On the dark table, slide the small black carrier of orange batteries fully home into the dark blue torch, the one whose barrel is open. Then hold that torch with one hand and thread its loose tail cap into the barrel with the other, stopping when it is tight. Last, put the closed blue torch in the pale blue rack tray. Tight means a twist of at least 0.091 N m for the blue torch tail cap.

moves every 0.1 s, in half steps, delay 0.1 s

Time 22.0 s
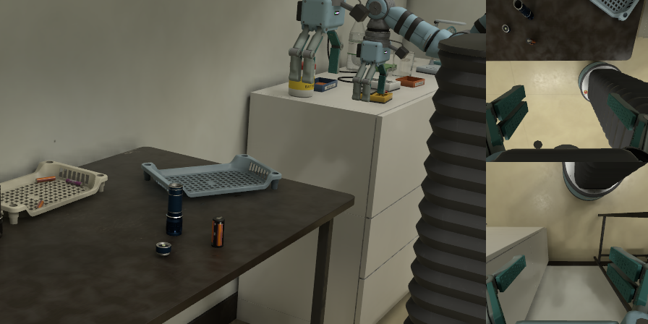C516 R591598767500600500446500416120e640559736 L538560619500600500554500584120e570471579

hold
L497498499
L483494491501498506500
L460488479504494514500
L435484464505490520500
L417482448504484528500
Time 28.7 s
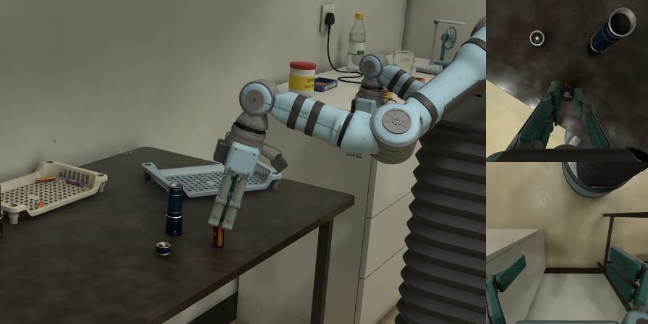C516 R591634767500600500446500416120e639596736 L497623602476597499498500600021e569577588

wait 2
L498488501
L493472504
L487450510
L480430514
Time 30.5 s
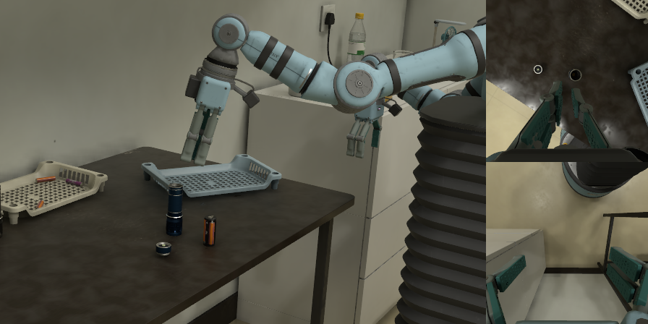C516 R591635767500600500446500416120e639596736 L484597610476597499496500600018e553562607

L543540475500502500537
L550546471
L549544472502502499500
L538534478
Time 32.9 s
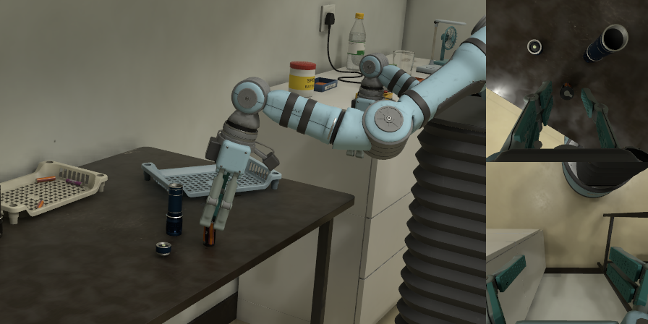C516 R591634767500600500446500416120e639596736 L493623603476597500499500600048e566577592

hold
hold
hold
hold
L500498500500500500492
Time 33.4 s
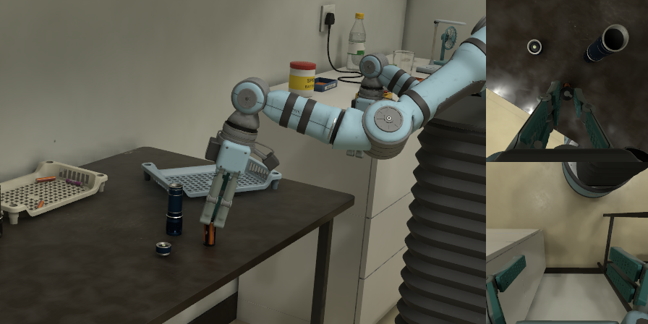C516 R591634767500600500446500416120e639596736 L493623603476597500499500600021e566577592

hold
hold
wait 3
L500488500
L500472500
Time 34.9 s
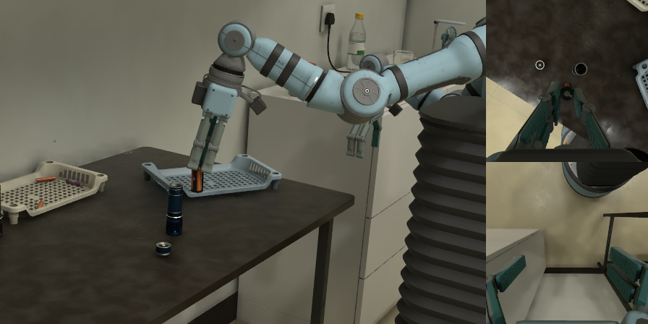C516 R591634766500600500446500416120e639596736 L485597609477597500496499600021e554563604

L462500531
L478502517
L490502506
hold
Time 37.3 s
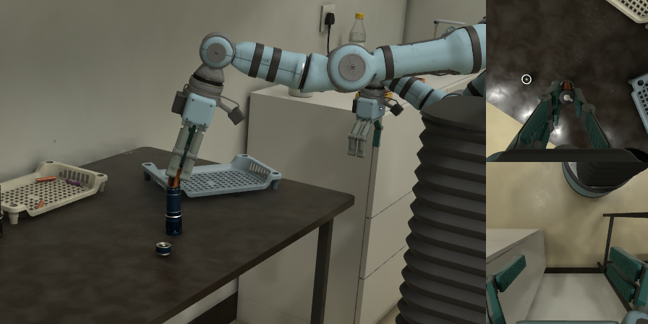C516 R592634767500600500446500416120e639596736 L476605615474597499496500600021e550555616

L499506498
L499502498
L500498500
hold
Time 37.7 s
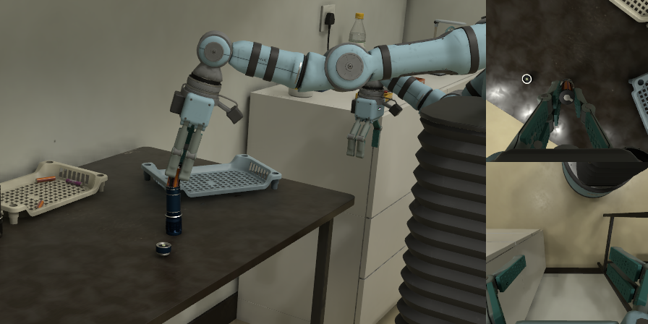C516 R592634767500600500446500416120e639596736 L476605615476597499496500600021e550554616

hold
hold
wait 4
L503500501
L504500500
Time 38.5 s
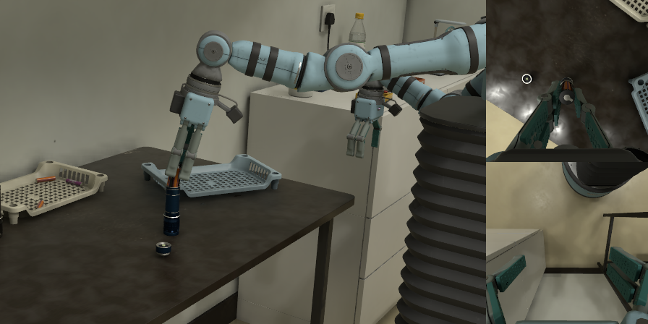C516 R591634766500600500446500416120e639596736 L476605615476597499496500600021e550554616

L504502500
L504506500
L504508500
L504512500
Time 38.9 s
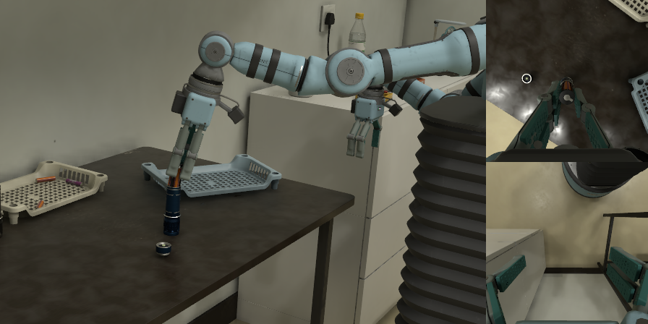C516 R592634767500600500446500416120e639596736 L477605615475597499496500600021e550557615

hold
L503514501
hold
hold
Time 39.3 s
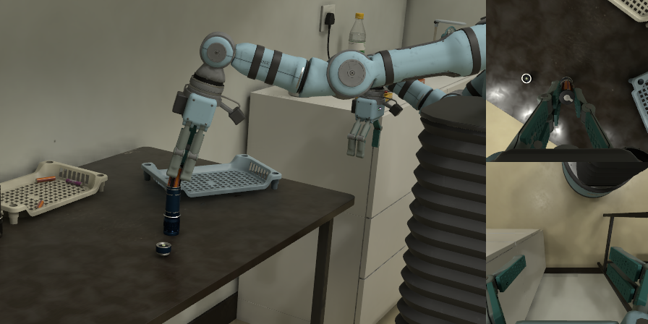C516 R592634767500600500446500416120e639596736 L477605615475597499496500600021e551558615

L502508499
L502502499
L504498500
L507496500
L507496500
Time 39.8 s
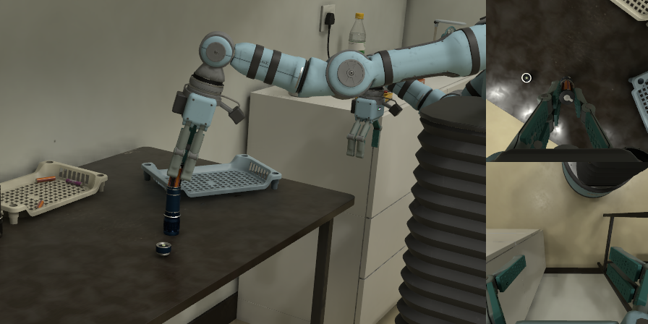C516 R591635767500600500446500416120e639596736 L477605615476597499496500600021e551558615

L507498500
hold
hold
hold
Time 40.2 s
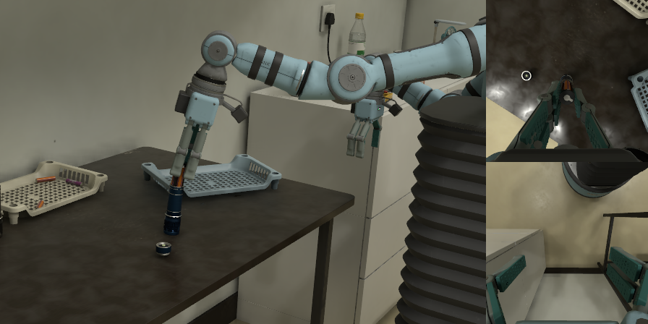C516 R591634767500600500446500416120e639596736 L478605616476597499496500600021e551560614

hold
L500500500
L500504500
L500506500
L500506500
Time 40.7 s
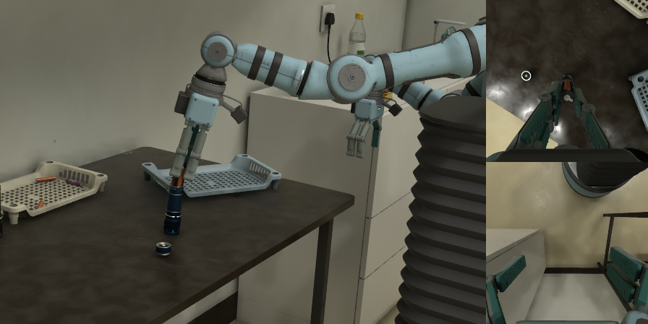C516 R591634767500600500446500416120e639596736 L478605615476597499496500600021e551559614

L500504500
L500504500
hold
hold
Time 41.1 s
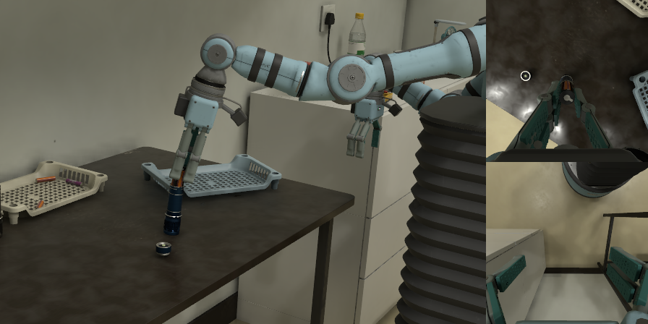C516 R591634767500600500446500416120e639596736 L478606615476597499496500600021e551560614

hold
L500500500500500500523
hold
hold
hold
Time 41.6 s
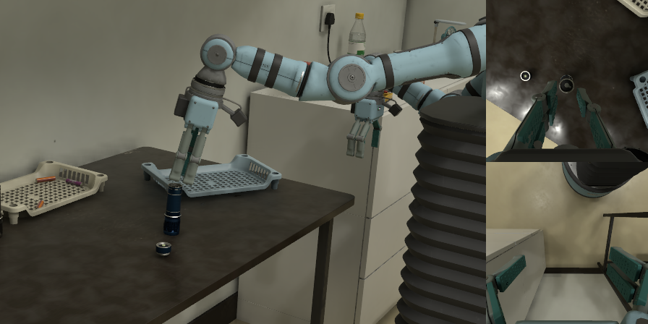C516 R591634767500600500446500416120e639596736 L478607615476597499496500600041e551560614

hold
hold
L499500498
L495502499
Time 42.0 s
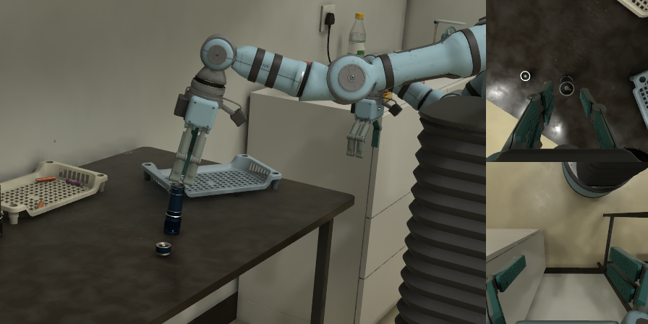C516 R591634767500600500446500416120e639596736 L478607615476597499496500600044e551560614

L490504499
L488506500
L491504501
L496500500
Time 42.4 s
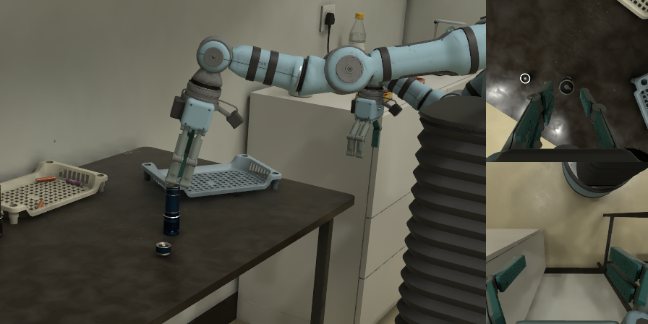C516 R591634767500600500446500416120e639596736 L476608615476597499496500600044e550556616

hold
hold
hold
L500504500499498503500
L498510501
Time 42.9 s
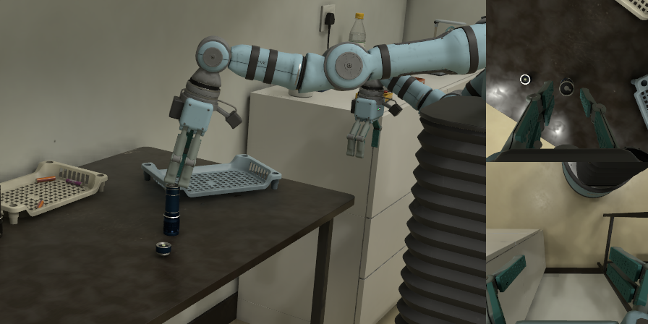C516 R591634766500600500446500416120e639596736 L476608615476597499496500600044e550554616

L497518499500500504500
L496520500
L495520499500500504500
L497514499
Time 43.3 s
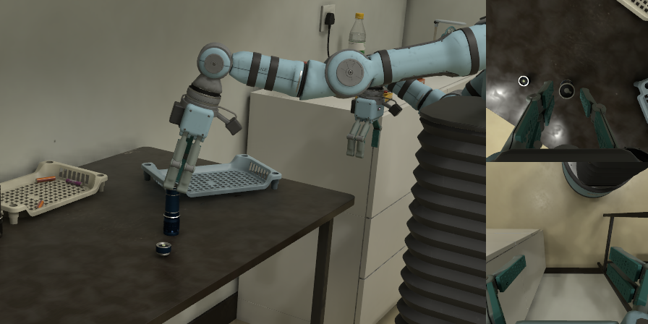C516 R591634767500600500446500416120e639596736 L475611615474597499495500600044e550557616

hold
L500500500
hold
L500500500500500500475
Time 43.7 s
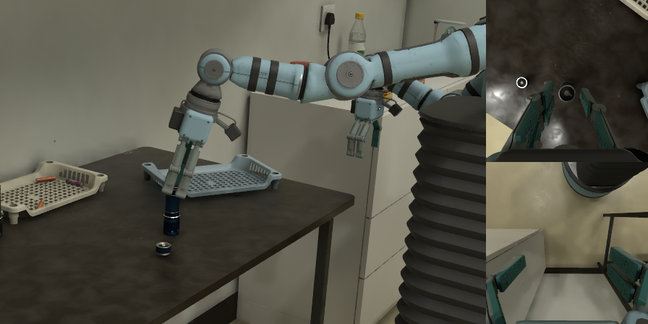C516 R591634767500600500446500416120e639596736 L475613615473596499495500600044e551558616

hold
hold
hold
hold
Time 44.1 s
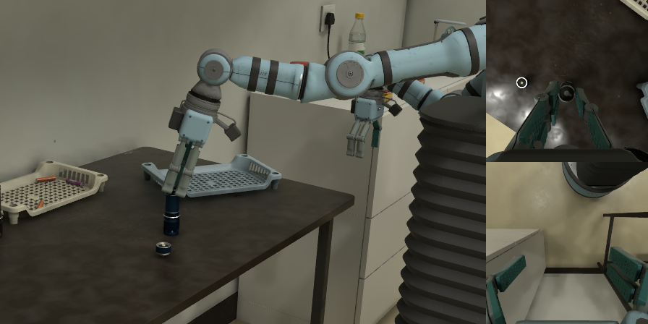C516 R591634767500600500446500416120e639596736 L475613615473596499495500600027e551558616

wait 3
R495500499497504502460 L501488502
R488498495494508506460 L503478505
R476496491488514511460 L507460517500502500500
R467496487483518514460 L513450534501504502500
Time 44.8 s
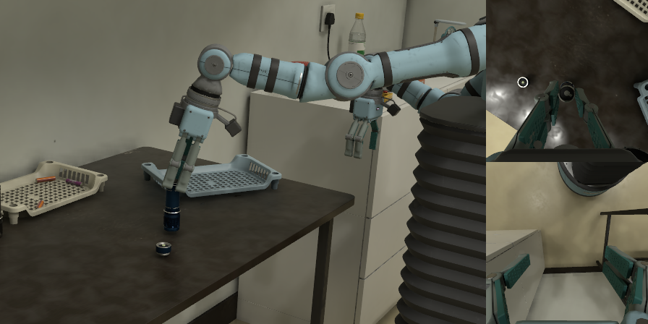C516 R590634766497600497443496418103e639595736 L475610616473596499495500600027e551558616

R463494484479522516466 L525452559501512502500
R463490484477524516500 L534464582504520502500
R462488483475524517500 L540478597506528503500
R462486483474524515500 L543486607508532502500
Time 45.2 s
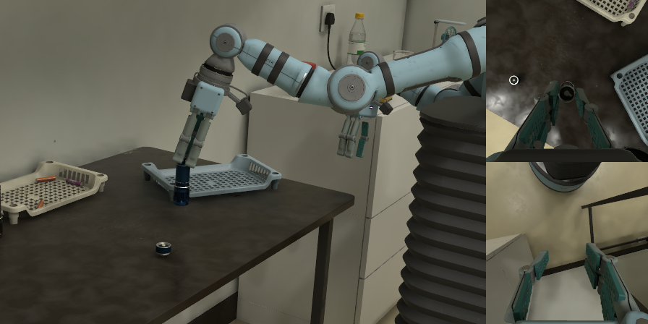C516 R582633762486598484432479430060e638593739 L480601629470595502505499600027e553565617

R462484483473524513500 L545492610509536504500
R464484482471524510500 L545492610509536504500
R466482481470524508500 L543494607509536504500
R466480481470524508500 L544492609508536502500
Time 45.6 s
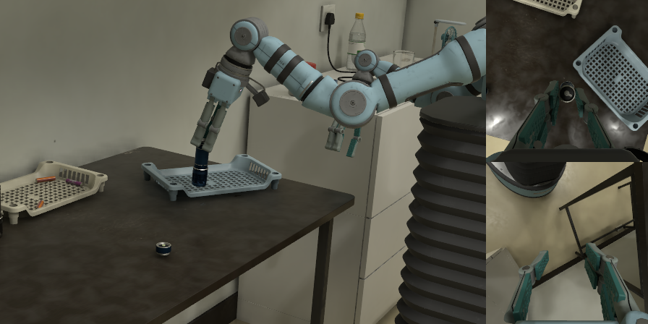C516 R574630758475592468424461448060e637590743 L489599651468594514529495596027e556573623

R466480481472522507500 L544492609509538504500
R467482480471522505500 L544492609509536504500
R466480478469522506500 L545492610507536505500
R466478478468524505500 L545490610508538507500
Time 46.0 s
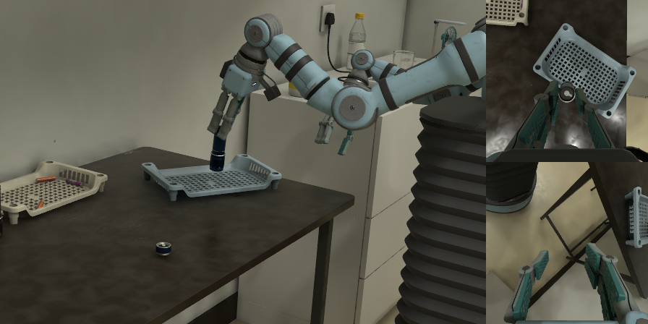C516 R567626754466583455419450470060e636587745 L497598673471592527552492585027e560577634

R466478478468524505500 L545490610508538507500
R466478478468522505500 L544490609509536504500
R464476477468524505500 L544490609509536504500
R465478479469524506500 L544490604508534507500
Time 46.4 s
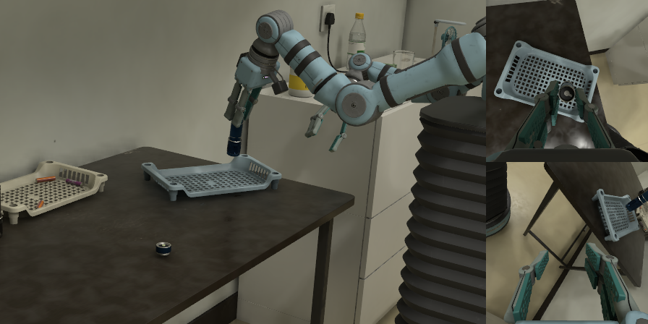C516 R560622749456570444417444495060e634585746 L506596696476589538573491568027e564577647

R466478478469524506500 L543490602508534507500
R466478478467524507500 L543490598507534505500
R465476479469524506500 L532492576506526503500
R465476479470524508500 L522494550506516503500
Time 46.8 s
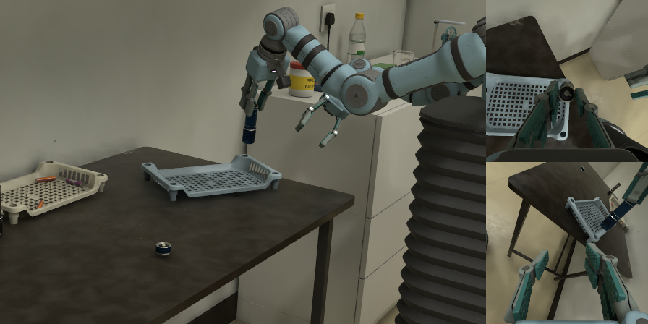C516 R553617745444555439421443522060e634586745 L515594716483587547587491549027e568574658

R464476477470524508500 L509496523504508502500
R464476477467526507500 L503498505
R463476480469524506500
R465476479470524508500
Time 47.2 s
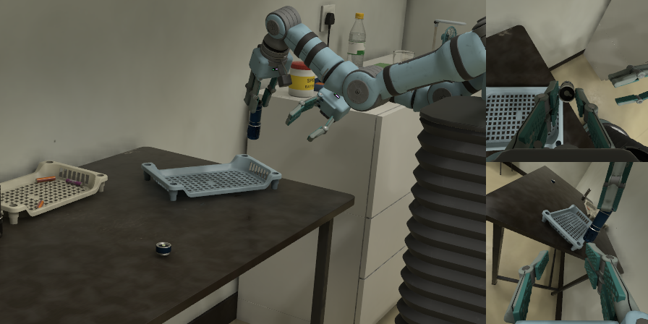C516 R545612740431539439429448547060e635589742 L516594721484586549589491544027e569572661

R465476479470524508500
R465476479469524506500
R464476477469524506500
R465476479471524505500
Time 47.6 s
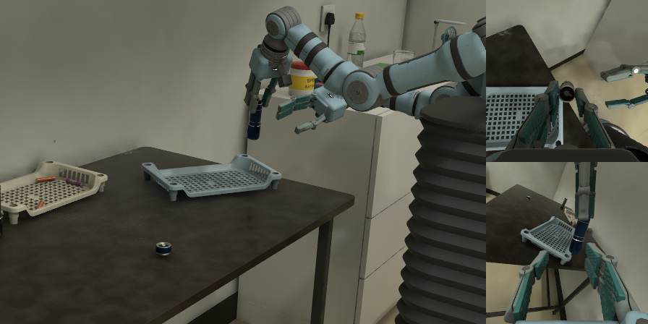C516 R538607736420524445440458568060e635592737 L516594721484586549589491544027e569572661

R467478480472522504500
R469478483474520503500
R478484485480516505500
R485490490486512504500
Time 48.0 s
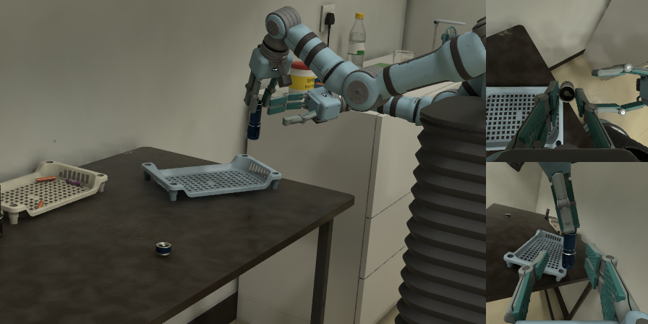C516 R531603732412512454452471583060e634594730 L516594720484586549589491544027e569572661

hold
R499498498
hold
hold
R494500497500500500490
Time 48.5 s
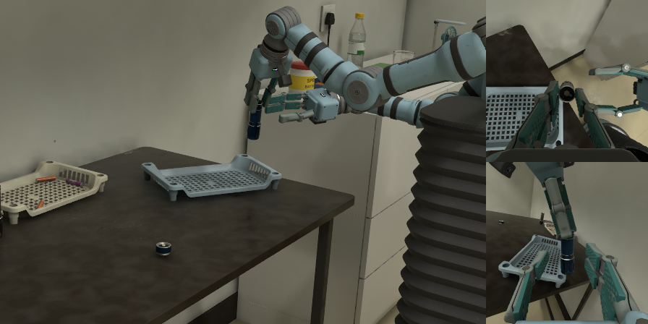C516 R530602731410509457456474586060e634595728 L516594721484586549589491544027e569572661

R486500492
R474502487
R465502483
R460502482
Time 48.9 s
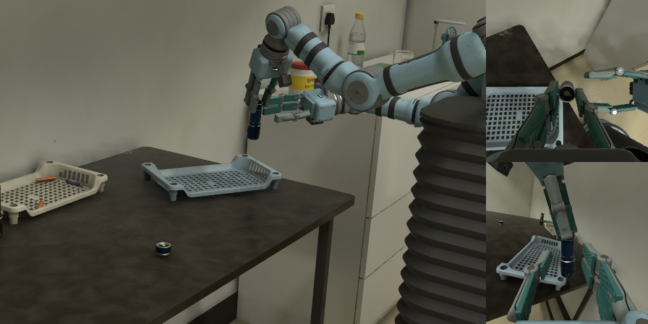C516 R527602730410509456456474586050e632593728 L516594720484586549589491544027e569572661

R462502483
R469502486
R475502489
R483502494
